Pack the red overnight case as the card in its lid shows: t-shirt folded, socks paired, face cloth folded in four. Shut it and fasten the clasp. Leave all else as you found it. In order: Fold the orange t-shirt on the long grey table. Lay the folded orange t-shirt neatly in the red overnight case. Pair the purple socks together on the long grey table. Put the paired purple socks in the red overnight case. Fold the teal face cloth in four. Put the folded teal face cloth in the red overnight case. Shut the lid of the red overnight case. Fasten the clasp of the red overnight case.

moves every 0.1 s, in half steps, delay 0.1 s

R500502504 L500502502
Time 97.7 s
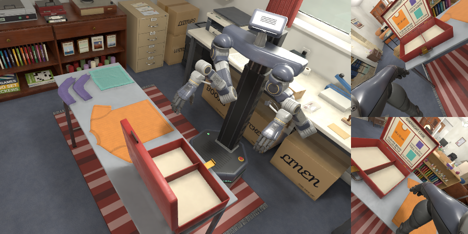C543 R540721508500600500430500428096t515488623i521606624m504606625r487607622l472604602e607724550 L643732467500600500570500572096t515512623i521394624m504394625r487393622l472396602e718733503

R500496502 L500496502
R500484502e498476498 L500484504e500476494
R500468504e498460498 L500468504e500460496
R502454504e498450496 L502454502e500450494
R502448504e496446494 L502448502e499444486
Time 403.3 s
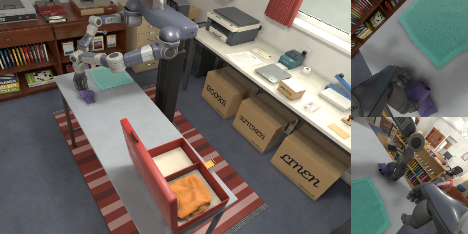C543 R374740639497600492457491410041t515519624i521574625m504575625r487575622l472577609e428702731 L384769581534580451545440434061t515491624i521415625m504415625r487415622l472412609e441692552

L502502498
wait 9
L504502498t500499500i500501500r500503500l500503500
Lt500495500i500503500m500501500r500506500l500507500
L504504496t500496500i500504500m500503500r500503500l500503500
Li500502500m500501500r500504500l500504500
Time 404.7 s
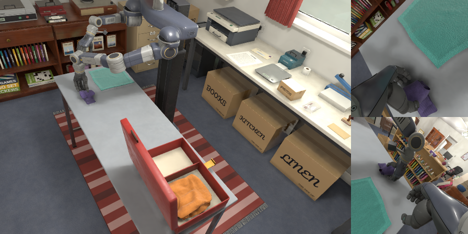C543 R374740639497600492457491410041t515519624i521574625m504575625r487575622l472577609e428702731 L384770581534580451545440434057t515489624i521417625m504416625r487419622l472417609e442693551

L504504496t500493500i500504500m500503500r500504500l500503500
Lt500496500i500505500m500505500r500505500l500504500
L504504496t500496500i500505500
Lt500496500i500505500m500505500r500504500l500504500
L504504496i500504500m500505500
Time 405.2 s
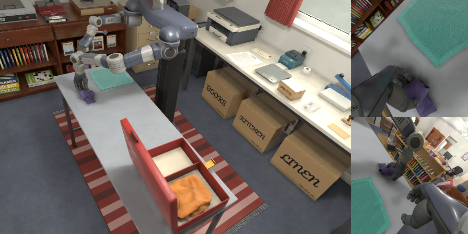C543 R374740639497600492457491410041t515519624i521574625m504575625r487575622l472577609e428702731 L385770580534580451545440434045t515483624i521423625m504422625r487424622l472421609e442693551

Lt500498500i500501500m500501500r500504500l500505500
L504502496t500494499i500504500m500502500r500504500l500504500
L504502498t500492498i500505499m500502499r500504500l500504500
L504504498t500492499
L504504496t500494499i500504499m500503499r500503500l500503500
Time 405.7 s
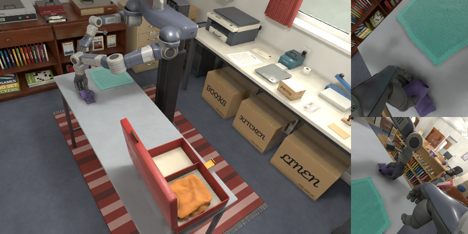C543 R374740639497600492457491410041t515519624i521574625m504575625r487575622l472577609e428702731 L385771579534580451545440434032t515475623i521429625m504426625r487430622l472428609e442693550

Lm500503500
L502504498t500497500i500502500r500503500l500502500
L504504498i500502500m500502500l501502500
L504504496502500502500t500498500i500502500m500502500r500502500
Lt500497500i500503500m500502500r500502500l500503500
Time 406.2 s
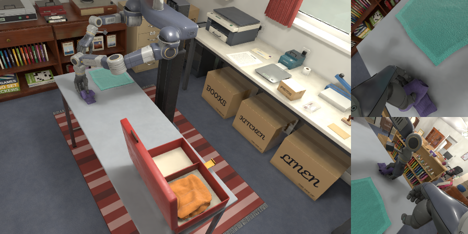C543 R374740639497600492457491410041t515519624i521574625m504575625r487575622l472577609e428702731 L386772579534580451545440434024t515470623i521433624m504429624r487433622l472431609e443694549

L504502496m500502500r500502500
L504504496i500502500m500502500r500502500l500502500e496488500
L504504496t500497499i500503500m500503500r500503500l500502500e496488500
L504502498l500502500e500498498
L504504498t500497499m500502500l500502500
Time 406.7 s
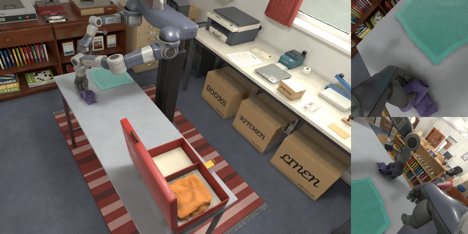C543 R374740639497600492457491410041t515519624i521574625m504575625r487575622l472577609e428702731 L386772578533581451546441434018t515468623i521436625m504433625r487436622l472434609e443693548

L504504496t500497500i500502500m500502500r500502500l500502500
L504504496
Li500502500
Lt500496499i500503499m500502500r500502500l500502500
hold
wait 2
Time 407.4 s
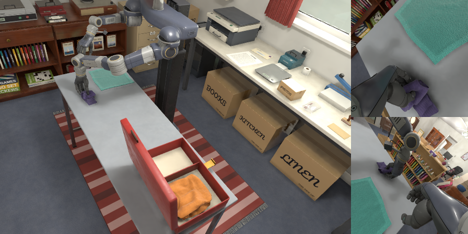C543 R374740639497600492457491410041t515519624i521574625m504575625r487575622l472577609e428702731 L387773578533581451546441433013t515465623i521438624m504436625r487440622l472438609e443694548

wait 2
L502500498502500500500
L502498498504500502500i500502500m500501500r500501500
L504496496506500504500
L504494496510500507500
L504492494512500507500i500503500l500501500
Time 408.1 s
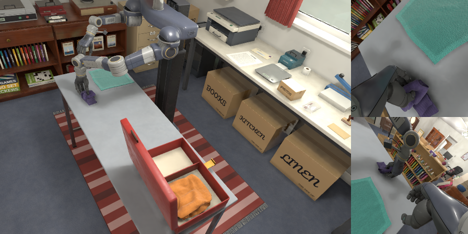C543 R374740639497600492457491410041t515519624i521574625m504575625r487575622l472577609e428702731 L387772577531584455547445431013t515465623i521438625m504437625r487441622l472438609e445694544

L507488492511500509500t501496500m500501500
L509486493515500511500r500501500
L509482491517498511500i499503499m500502500l501501500
L511480487519498513500t500495499i499504499m500503500r500502500l501502500
L513476485523498516500r500502500e546502445
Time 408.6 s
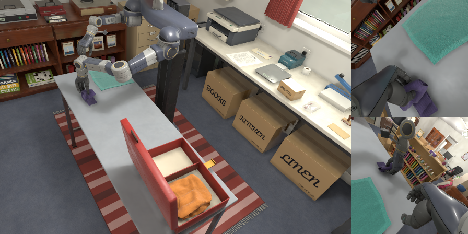C543 R374740639497600492457491410041t515519624i521574625m504575625r487575622l472577609e428702731 L388767575522592468553461424011t516464624i521439625m504437625r487442622l473440609e454695532

L517472483525496516500t500495498i500505499m500503499r500502500l500502500e554504444
L517468481527496518500t500494499r500502500e562510446
L520466479527496518500
L520466479523494516500
L520466479519492515500t501494498i500506498m500503499r500501500l500501500
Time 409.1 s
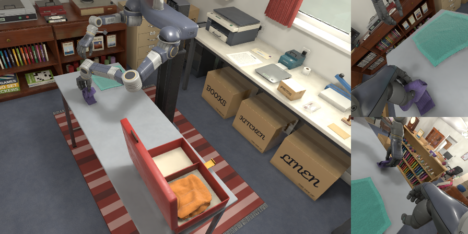C543 R374740639497600492457491410041t515519624i521574625m504575625r487575622l472577609e428702731 L392759571507599491560489421010t515464624i521439625m504438625r487444622l472442609e471699519

L519466481517492513500r500502500
L519470483515492511500l500501500
L519474485513494511500
L517476487511494509500
L515480489510496507500e529500488
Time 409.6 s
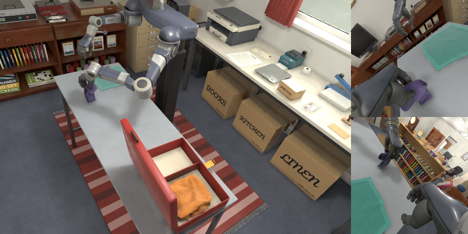C543 R374740639497600492457491410041t515519624i521574625m504575625r487575622l472577609e428702731 L396750567495600505566507425009t515464623i521440625m504439625r487445622l472443609e485703513

L511482491508496507500
L509486493506496504500
L508490495506498504500
L506494496
hold
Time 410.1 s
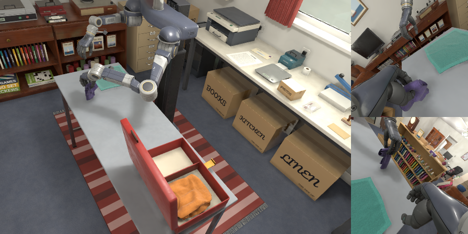C543 R374740639497600492457491410041t515519624i521574625m504575625r487575622l472577609e428702731 L398746566490599510567514427009t515464623i521440625m504439625r487445622l472443609e490704512

hold
hold
hold
hold
hold
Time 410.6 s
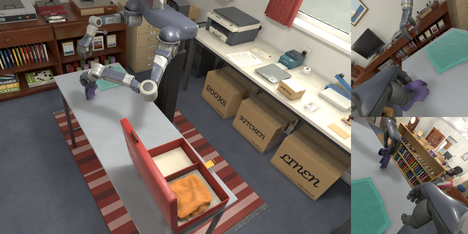C543 R374740639497600492457491410041t515519624i521574625m504575625r487575622l472577609e428702731 L398746566491599510567514427009t515464623i521440625m504439625r487445622l472443609e490704512

hold
hold
hold
hold
hold
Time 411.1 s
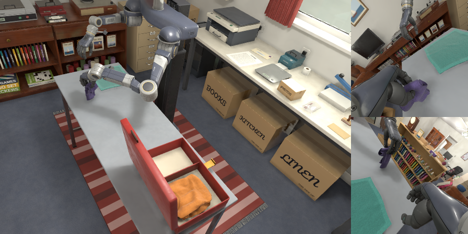C543 R374740639497600492457491410041t515519624i521574625m504575625r487575622l472577609e428702731 L398746566491599510567514427009t515464623i521440625m504439625r487445622l472443609e490704512

hold
hold
hold
hold
hold
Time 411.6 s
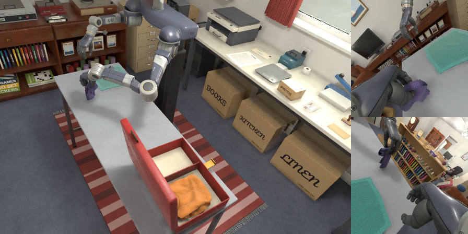C543 R374740639497600492457491410041t515519624i521574625m504575625r487575622l472577609e428702731 L398746566491599510567514427009t515464623i521440625m504439625r487445622l472443609e490704512

hold
hold
hold
hold
hold
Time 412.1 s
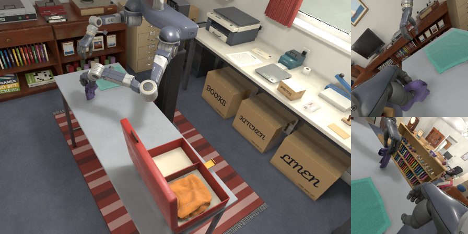C543 R374740639497600492457491410041t515519624i521574625m504575625r487575622l472577609e428702731 L398746566491599510567514427009t515464623i521440625m504439625r487445622l472443609e490704512

hold
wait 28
L511496493502496500500
L519492485502492502500
L523490482500492502500
L525490482500492502500
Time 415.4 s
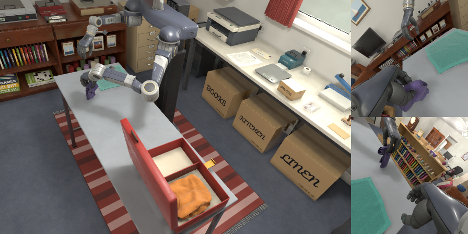C543 R374740639497600492457491410041t515519624i521574625m504575625r487575622l472577609e428702731 L400745564490599510569515430009t515464623i521440625m504439625r487445622l472443609e495704511

L526490480502490502500
L528488478502488502500e541490489
L530486474502488502500
L532486472502488502500
L536484471502486502500
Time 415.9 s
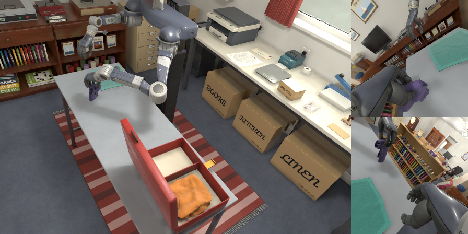C543 R374740639497600492457491410041t515519624i521574625m504575625r487575622l472577609e428702731 L407741557487599510576517437009t515464623i521440625m504439625r487445622l472443609e506703509

L541484467502484502500
L543482463502482502500e562490499
L547482461502480502500e568490503
L551482458502478504500e577492510
L556482454502478504500
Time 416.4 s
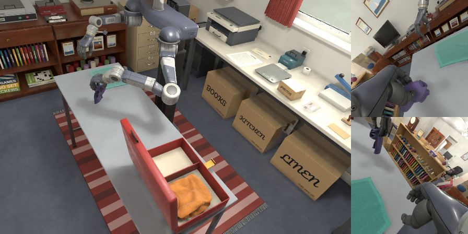C543 R374740639497600492457491410041t515519624i521574625m504575625r487575622l472577609e428702731 L418736547482598509585520452009t515464623i521440625m504439625r487445622l472443609e525703511

L558484448504476504500
L562486444504474504500
L566490443502474502500e583500540
L569492441502476502500e579496544
L571492437500476504500e576498552
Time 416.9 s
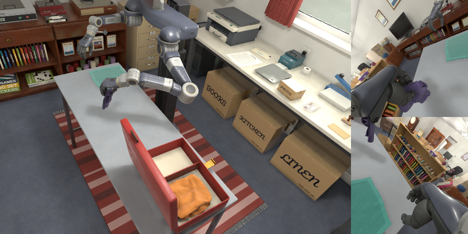C543 R374740639497600492457491410041t515519624i521574625m504575625r487575622l472577609e428702731 L435732532476597507593525474009t515464623i521440625m504439625r487445622l472443609e549704522

L573492433500476504500e570502557
L575494431500476504500i499505499e562502561
L573494431500476504500e550502558
L560496444500480502500e536510549
L545498457500484502500e499554544
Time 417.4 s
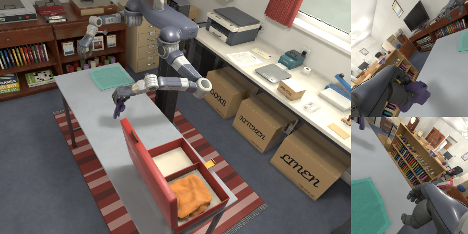C543 R375739639497600492457491410041t515519624i521574625m504575625r487575622l472577609e428702731 L455729514471596501596529495009t514464623i521440626m504439625r487445622l472443609e564707538

L539498463500486502500e456606551
L543500461500486502500e440606548
L556500448500482502500e443580538
L571500435500476502500e454554529
L575500431500476502500e467532516
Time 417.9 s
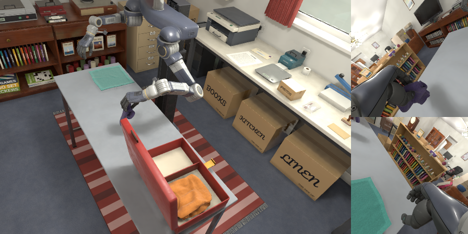C543 R374740639497600492457491410041t515519624i521574625m504575625r487575622l472577609e428702731 L468728501469595496594531510009t514464623i521440626m504439625r487445622l472443609e551731551

L573500429500478504500e472520502
L571502431500480504500e471516492
L569502435500482502500e469512484
L565502439498484502500e470506476
L561502440498484502500e474500472
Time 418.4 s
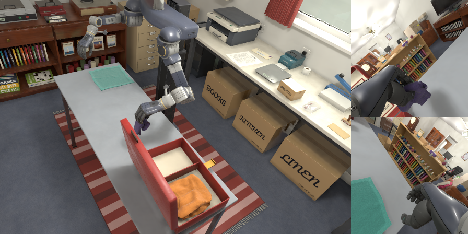C543 R374740639497600492457491410041t515519624i521574625m504575625r487575622l472577609e428702731 L487728482467594490589534528009t514464623i521440626m504439625r487445622l472443609e542736550

L556502442498486502500e478496470
L554502446498486502500e492490473
L550502452498488502500e500486476
L545502455498488502500e496486474
L539502459500488500500e498486476
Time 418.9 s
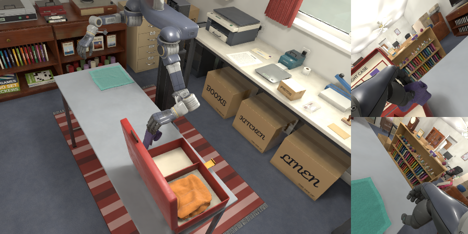C543 R375739639497600492457491410041t515519624i521574625m504575625r487575622l472577609e428702731 L502729467466593485584537539009t514464623i521440626m504439625r487445622l472443609e539734544

L535504462500490500500e508484479
L531506466498492500500
L528510468498494500500
L526512472500496500500
L524514476500496500500
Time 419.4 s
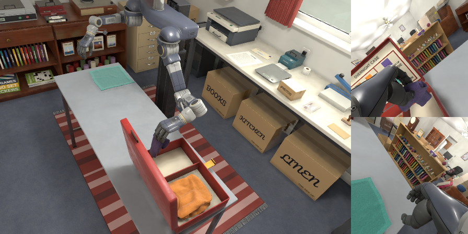C543 R375739639497600492457491410041t515519624i521574625m504575625r487575622l472577609e428702731 L511730456467593482581537545009t514464623i521440626m504439625r487445622l472443609e541731539

L520514477498494500500
L518514479
L517514481500496500500
L515512483500496500500
L509508491
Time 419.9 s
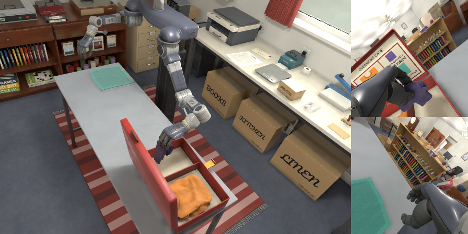C543 R374739639497600492457491410041t515519624i521574625m504575625r487575622l472577609e428702731 L516734450468593481579537548009t514464623i521440626m504439625r487445622l472443609e541729537

hold
L502500502
hold
hold
hold
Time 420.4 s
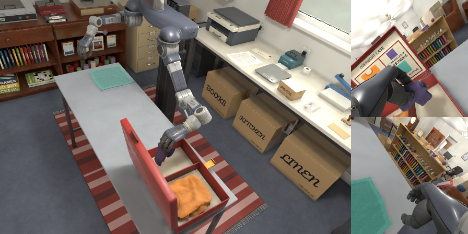C543 R374739639497600492457491410041t515519624i521574625m504575625r487575622l472577609e428702731 L517735449468593481579537548009t514464623i521440626m504439625r487445622l472443609e541729537

hold
L500502504
hold
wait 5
L502504502
L504510504
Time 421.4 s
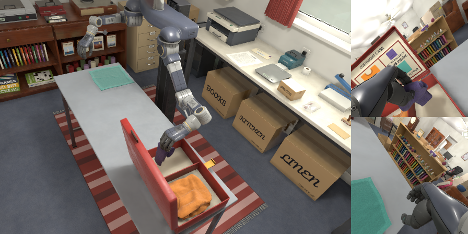C543 R375739639497600492457491410041t515519624i521574625m504575625r487575622l472577609e428702731 L516735449468593481579537548009t514464623i521440626m504439625r487445622l472443609e541729537

L506514504
L506514504
L506516504500500502500
L506520504
L506522504
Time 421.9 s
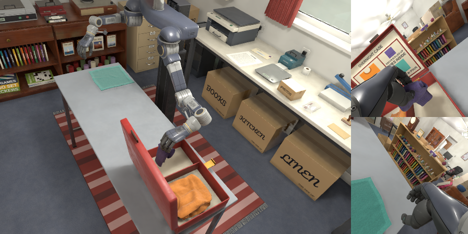C543 R375739639497600492457491410041t515519624i521574625m504575625r487575622l472577609e428702731 L517739450468593481579538548009t514464623i521440626m504439625r487445622l472443609e541730539

L506526504
L506530504498498502500
L504532502
L502534502
L498538502
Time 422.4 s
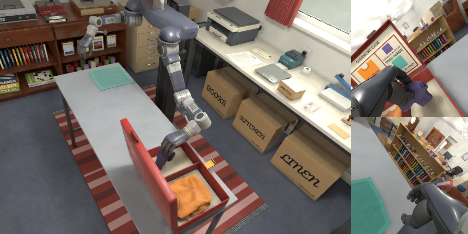C543 R375739639497600492457491410041t515519624i521574625m504575625r487575622l472577609e428702731 L518746451467592479578539549009t514464623i521440626m504439625r487445622l472443609e539733541

L496540498
L494540496
L488538493498500502500e498502500
L485534491
L481530489498500502500
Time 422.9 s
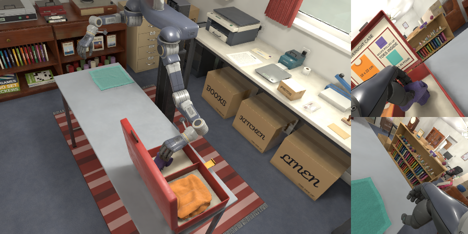C543 R374739639497600492457491410041t515519624i521574625m504575625r487575622l472577609e428702731 L516757449466592479578540548009t514464623i521440626m504439625r487445622l472443609e537734542

L477530486498500504500
L479528486498500504500
L481524487
L485520489498500502500
L487518491498500504500
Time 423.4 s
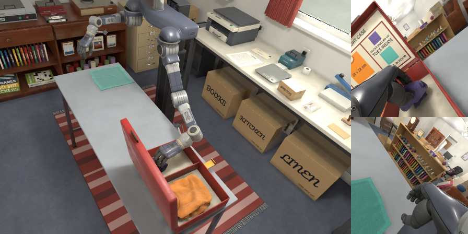C543 R374740639497600492457491410041t515519624i521574625m504575625r487575622l472577609e428702731 L510764445464591478577542547009t514464623i521440626m504439625r487445622l472443609e534734540

L488518493
L490516493498500502500
L490512493
L492510495498500502500
L494510498
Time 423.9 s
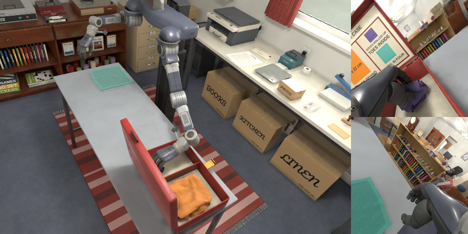C543 R375739639497600492457491410041t515519624i521574625m504575625r487575622l472577609e428702731 L507768443462590477577544547009t514464623i521440626m504439625r487445622l472443609e533734538

L496510498
L498506498
hold
L500502500
hold
hold
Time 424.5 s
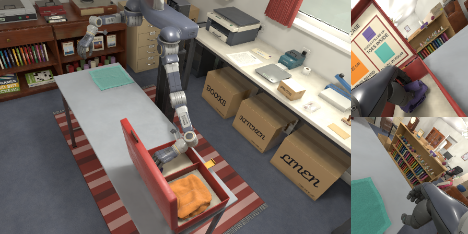C543 R374739639497600492457491410041t515519624i521574625m504575625r487575622l472577609e428702731 L506769442462589476576545546009t514464623i521440626m504439625r487445622l472443609e532734538

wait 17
Lt502495499r500499500
L502500502t501500500i500501499m501500500r500495500l500496500
L502498502t501506501i500496500m500497500r501492499l499491500
Lt501506501r501492499l500491500
L502498502t501510501i500492500m500493500r500491500l500492500
L504498502i500496500m500497500r500495500
L504498502t500511500i500494500m500494500r500493500l500493500
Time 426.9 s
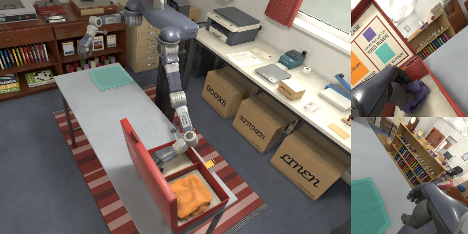C543 R374740639497600492457491410041t515519624i521574625m504575625r487575622l472577609e428702731 L506768442462589476576545546022t515471624i521434626m504434625r488435621l472433609e533734538

L504496502i500498500m500498500r500497500l500496500
L504496502t500510499i500495500m500495500r500494500l500494500
L504496502t500507499i500497500
L504494504t500503500i500495500m500495500r500495500l500495500
L504492504i500495500m500495500r500495500l500495500
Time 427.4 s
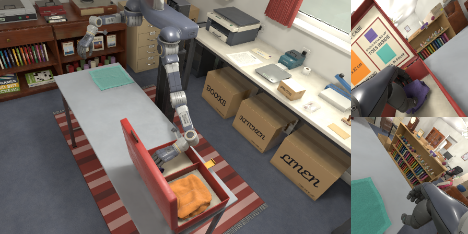C543 R374739639497600492457491410041t515519624i521574625m504575625r487575622l472577609e428702731 L507767443462589476576545546041t515484624i521428626m504428625r488427621l472425609e533734538

L502490502
L502490502
L502492502
hold
hold
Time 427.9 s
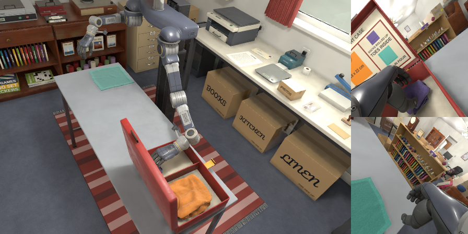C543 R374739639497600492457491410041t515519624i521574625m504575625r487575622l472577609e428702731 L507764443462589476576545546045t515483624i521423626m504423625r488423621l472421609e533734539

L502502500
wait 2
L502492502m500499500r500499500
L502484502502500498500t500501500i500499500l501498500
L502478502m500499500
L504472502502500496500i500499500m500499500r500499500
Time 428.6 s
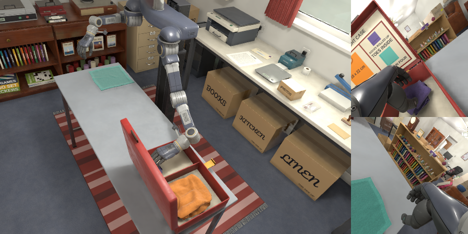C543 R375739639497600492457491410041t515519624i521574625m504575625r487575622l472577609e428702731 L508762443462590477577544547046t515483624i521423626m504423625r488422621l472420609e534734538

L506464504502500494500t500501500
L507456509502502494500
L509450515502504494500e520488495
L508446521504506494500
L508448527504508496500
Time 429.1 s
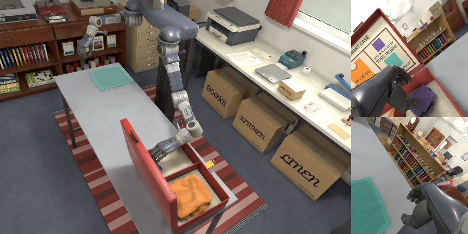C543 R374739639497600492457492410041t515519624i521574625m504575625r487575622l472577609e428702731 L509750446467592480580539546047t515484624i521422626m504422625r488422621l473419609e537731538

L508452529502508496500
L504460532502508496500
L499466534502508498500
L500474532500506500500
L500480528500506500500
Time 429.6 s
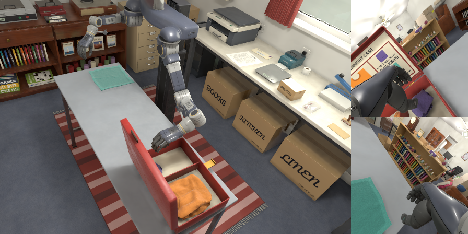C543 R374740639497600492457491410041t515519624i521574625m504575625r487575622l472577609e428702731 L510739454469594484584535541047t515484624i521422626m504422625r488422621l473419609e539731539

L498486524502506498500
L499490518
L501494510
hold
hold
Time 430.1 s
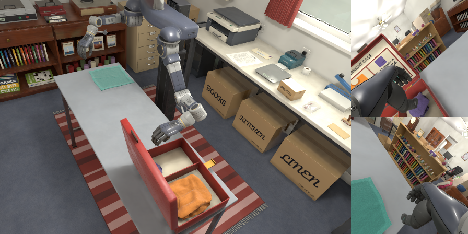C543 R374740639497600492457491410041t515519624i521574625m504575625r487575622l472577609e428702731 L510735459469594486585534539047t515484624i521422626m504422625r488422621l473419609e540732540

hold
B498498500
B492493500
B483485500
B474477500
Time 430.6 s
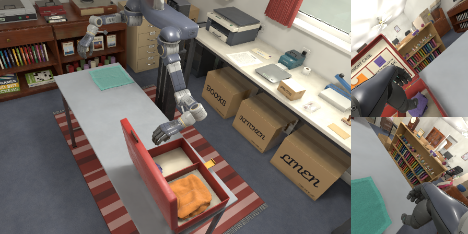C543 R375740642497600493457492410041t515519624i521574625m504575625r487575622l472577609e429702736 L511736462469594486586534539047t515484624i521422626m504422625r488422621l473419609e541731544

B466471500
L501496508 B460466500
B456461500
B453459500
B451458500
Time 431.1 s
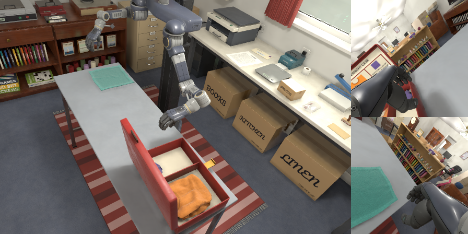C543 R383739672497600492457492410041t515519624i521574625m504575625r487575622l472577609e436702765 L518735492469594486585534539047t515484624i521422626m504422625r488422621l473419609e548731573

B452458500
B454460500
B458464500
B464468500
B471474500
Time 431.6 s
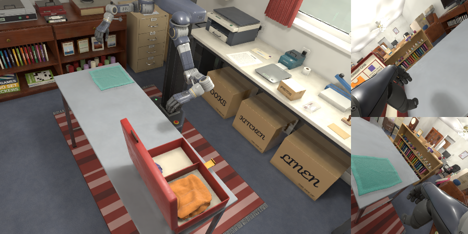C543 R391739704496600492457491410041t515519624i521574625m504575625r487575622l472577609e444702796 L526735523469594486585534539047t515484624i521422626m504422625r488422621l473419609e556731604

B478481500
B486488500
hold
hold
hold
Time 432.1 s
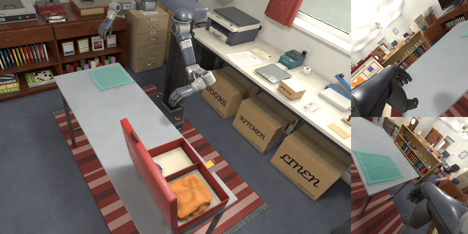C543 R393739712497600492457491410041t515519624i521574625m504575625r487575622l472577609e446702804 L528735532469594486585534539047t515484624i521422626m504422625r488422621l473419609e558731612

hold
hold
hold
hold
hold
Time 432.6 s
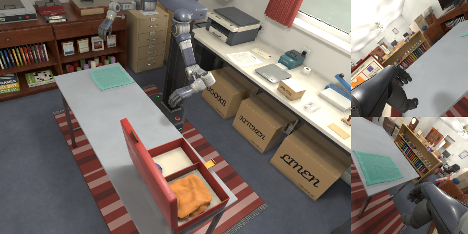C543 R393739712497600492457491410041t515519624i521574625m504575625r487575622l472577609e446702804 L528735531469594486585534539047t515484624i521422626m504422625r488422621l473419609e558731612

L500502502
R500502498 L491502507
R500502496 L481500513500500498500
R498502494500502500500 L475500514502502498500
R499502492t500501500r500499500l501499500 L475502516502502498500l500501500
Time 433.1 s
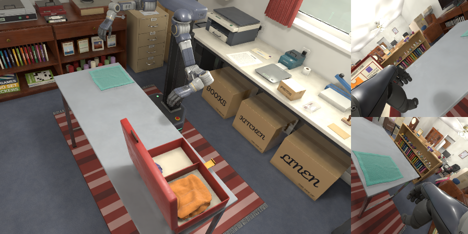C543 R393740710497600492457492410041t515519624i521574625m504575625r487575622l472577609e445702803 L525735533470594487586533539047t515484624i521422626m504422625r488422621l473419609e557733613

R499502490 L473502516
R499502488500502498500 L469502518500502498500t500499500m500501500r500501500
R497502488 L466502522502502498500
R497502488 L462502523502502496500i500501500
R497502486500502500500i500499500m500499500 L458504525502502496500
